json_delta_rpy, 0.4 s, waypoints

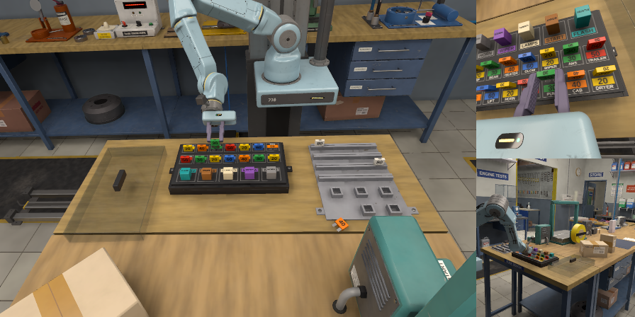R 498 -268 938, 87 -2 -48, -2 -100 1, 26. Base. Camera 1219 -158 1485, -75 -3 -66, 0 100 -5

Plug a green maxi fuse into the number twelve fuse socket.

{"arm": {"position": {"x": 0.2, "y": 1.1, "z": -5.1}, "grip": 0.23}, "base": {"forward": 0.0, "left": -0.1, "turn_left": 0.0}}
